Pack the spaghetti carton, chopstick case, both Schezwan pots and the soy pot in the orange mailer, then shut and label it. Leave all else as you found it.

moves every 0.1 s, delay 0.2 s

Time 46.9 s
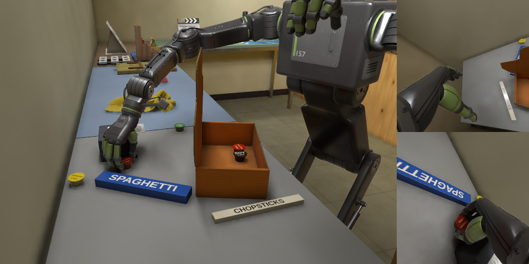C524 R446615439500600500446500416028t515524624i522568626m504566626r488562621l472563609e489541525 L546514374500600500578500563096t515512623i521394624m504394625r487393622l472396602e630504373

R501490501 L504503496501504501500
R501480500 L508508490502509502500
R504467495499501500500e497482501 L514517480503515503500
R508457489498503500500 L518524473505520504500
R512454481498506500500 L521528469506523505500
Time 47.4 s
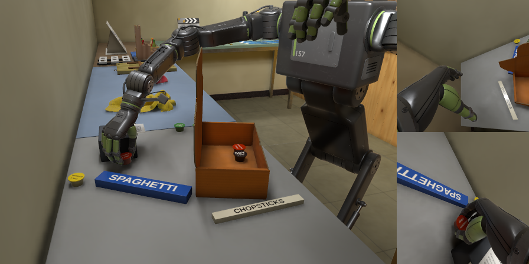C524 R446610438500600500446500416027t515524624i521567625m504565626r488560621l472561609e488539526 L548517371499600502584500555096t515512623i521394624m504394625r487393622l472396602e633507373

R515457475497509500500 L522529468506524505500
R516458470496510500500 L521529470506522505500
R517459469496511500500 L519527474505519505500
R517459470497512501500e506480474 L514521482503515504500
R517458472497513501500e508476473 L510514489502510503500
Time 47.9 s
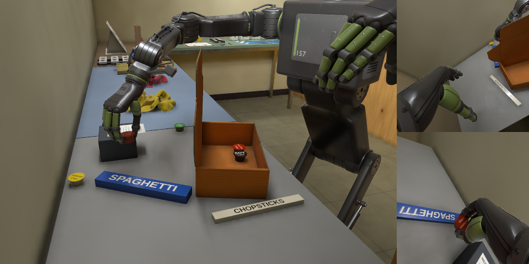C524 R453586425500600494435495424027t515524624i521567625m504565626r488560621l472561609e488528522 L558533354494599515599504516096t515512623i521394624m504394625r487393622l472396602e648520372

R519458472497513502500 L505506496
R520459472497513502500 L502500500500501500500
R523460471497512501500 L500498502
R525463471497510501500
R530468470497508501500
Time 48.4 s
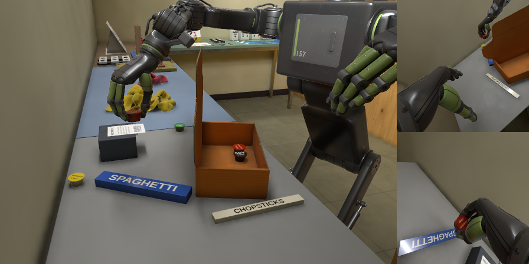C524 R462564408495599489419489443027t515524624i521567625m504565626r488560621l472561609e492517507 L562539349492598519600507504096t515512623i521394624m504394625r487393622l472396602e650524372

R534472470497507500500e524484464
R538478471497505499500
R541484472497503499500
R545492476498504498500
R547497481498506498500
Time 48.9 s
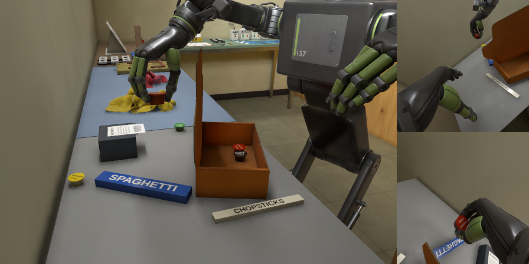C524 R480550391494599484412487455027t515524624i521567625m504565626r488560621l472561609e503508490 L562539349492598519600507504096t515512623i521394624m504394625r487393622l472396602e650524372

R549504490499509498500
R550510500500513497500
R547515513502520497500e520509482
R542519525503525497500e518510483
R535524532504528497500
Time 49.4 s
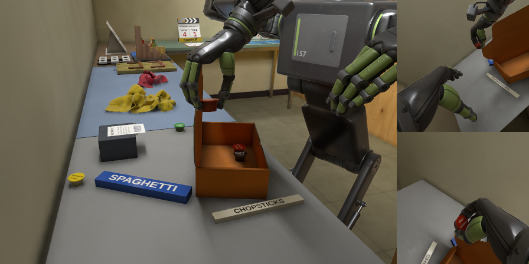C524 R507551384495599484405491472027t515524624i521567625m504565626r488560621l472561609e515508477 L562539349492598519600507504096t515512623i521394624m504394625r487393622l472396602e650524372

R528528536505529497500e514512487
R523532537505528496500e510516489
R519536536505526496500e505520494
R515541532505522496500
R511544528504519497500
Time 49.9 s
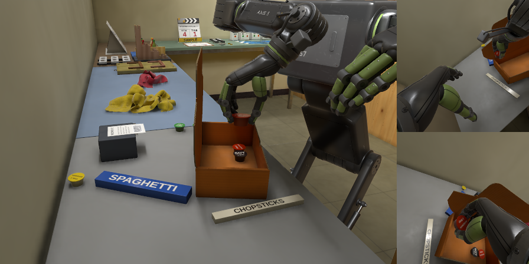C524 R524567401495600493403497522027t515524624i521567625m504565626r488560621l472561609e522514470 L562539349492598519600507504096t515512623i521394624m504394625r487393622l472396602e650524372

R508548524503516497500
R506549519502513498500
R504550513501509498500t499511498
R502548508500505499500
R501542505500502499500
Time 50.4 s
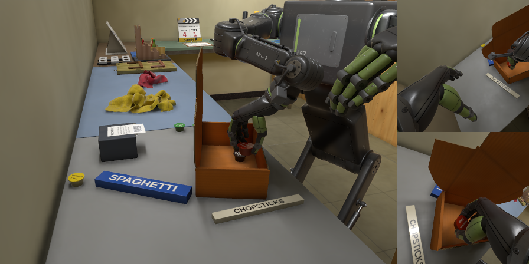C524 R529592413499600500414499551027t515524624i521567625m504565626r488560621l472561609e522531470 L562539349492598519600507504096t515512623i521394624m504394625r487393622l472396602e650524372

R501535503e509529501
R501526502500500500500e509524501
R500517502
R500510501
R500507502
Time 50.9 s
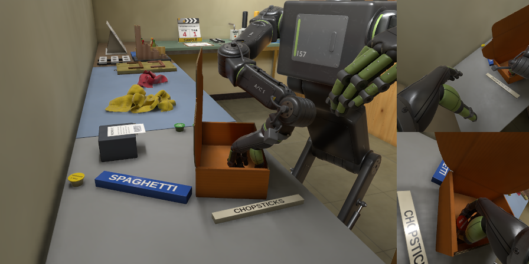C524 R530612415500600500416500554027t514523624i521567625m504565626r488560621l472561609e525546471 L562539349492598519600507504096t515512623i521394624m504394625r487393622l472396602e650524372

R500503502e504506499
Rt501511498i500493499m500495498e503505500
hold
hold
hold
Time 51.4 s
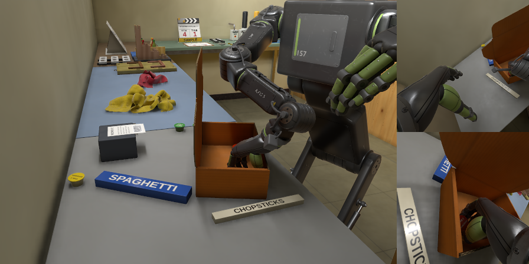C524 R530615415500600500415500553027t515523624i521566626m504565626r488560621l472561609e526549471 L562539349492598519600507504096t515512623i521394624m504394625r487393622l472396602e650524372

hold
L500498503
L500497504
hold
hold
hold
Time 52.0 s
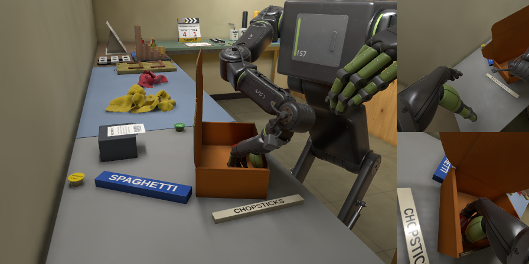C524 R530615415500600500415500553027t515523624i522566626m504565625r488560621l472561609e526549471 L562538350492598519600507504096t515512623i521394624m504394625r487393622l472396602e650524372

R500499501
Rt502512498
hold
hold
hold
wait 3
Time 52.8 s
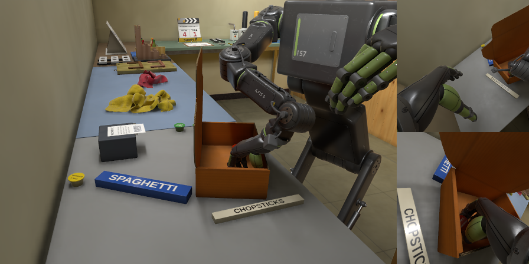C524 R530615415500600500415500553027t516523624i522567626m504565625r488560621l472561609e526549471 L562538350492598519600507504096t515512623i521394624m504394625r487393622l472396602e650524372

Rt500509498i499495498m500497499
Rt500503500i500498500m500499500
Rt500499500i500501500m500501500r500501500l500501500
Rt500497500i500503500m500503500r500504500l500504500
Rt500495500i500505500m500505500r500506500l500506500
Rt500484499i500517499m500518499r500520500l498520501
Rt500482500i500520500m500519500r500526500l499524500
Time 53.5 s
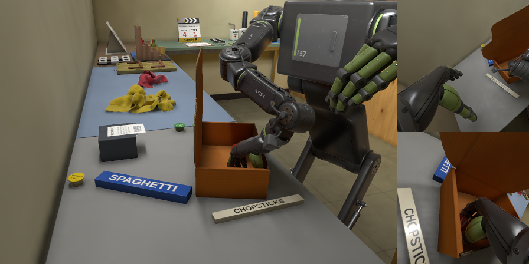C524 R530615415500600500415500553032t516521625i521569626m504567626r488562621l472564609e526549471 L562538350492598519600507504096t515512623i521394624m504394625r487393622l472396602e650524372

Rt500488500m500517500l499520499
Rr500511500l503509499
hold
Rl502502499
Rl500502499
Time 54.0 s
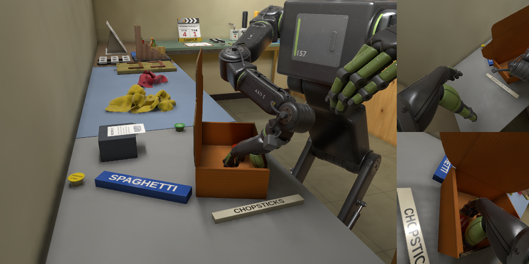C524 R530615415500600500415500553070t515504625i522590626m504589626r488589622l472590609e526549471 L562538350492598519600507504096t515512623i521394624m504394625r487393622l472396602e650524372

R500497502i499500500
R500490502
R500481502
R500467501
R500456501e493473496
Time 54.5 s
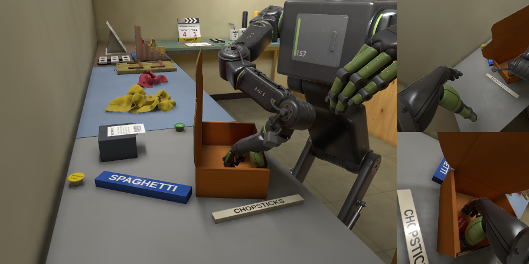C524 R530612415500600500415500553070t515504625i521590626m504589626r488590622l473588610e526548471 L562538350492598519600507504096t515512623i521394624m504394625r487393622l472396602e650524372

R500449500500498500500e492460496
R499445498500496500500e495454495
R498444495500494500500e498454497
R498445492499491500500e501457498
R496447487499485500500e503461499
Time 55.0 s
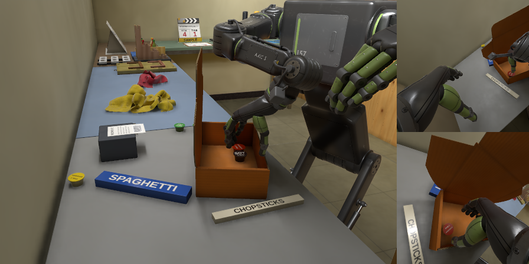C524 R529587413500600500413500550070t516504625i521590626m504589626r488590622l473588610e521532470 L562538350492598519600507504096t515512623i521394624m504394625r487393622l472396602e650524372

R493451481498480501500e504467500
R490459475497475501500e502473503
R487468471497471500500
R483476469498468500500
R480480468498468500500
